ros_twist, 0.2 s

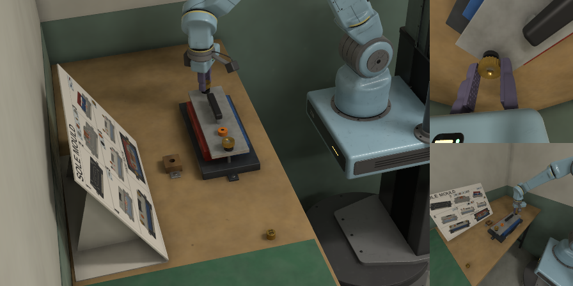R 509 5 90, 1 0 -100, 57 82 1, 28. Base. Camera 808 1521 1106, -16 -77 -62, -97 24 -4

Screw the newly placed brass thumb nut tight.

twist: {linear: {x: 0.021, y: -0.026, z: -0.002}, angular: {x: 0.02, y: 0.01, z: -2.20}}
gripper: {position: 0.023}
cmd_vel: {linear: {x: 0.000, y: 0.000}, angular: {z: 0.00}}
